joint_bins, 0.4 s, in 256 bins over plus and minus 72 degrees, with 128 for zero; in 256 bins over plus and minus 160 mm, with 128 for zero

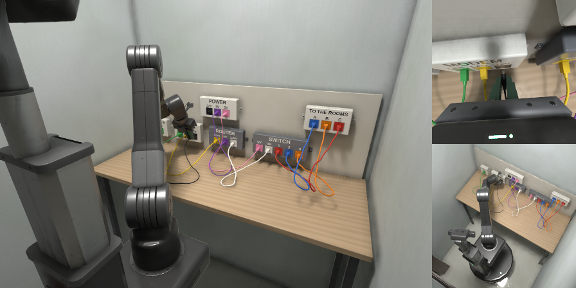R joints -34 39 83 -26 37 51, 636 245 95, 47 0 -88, 1 -100 0, 10. Torso joints 371. Base. Camera -345 -433 555, 81 43 -39, 46 -89 -2

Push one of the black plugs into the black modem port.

129 130 125 129 129 126 0 128 128 128 128
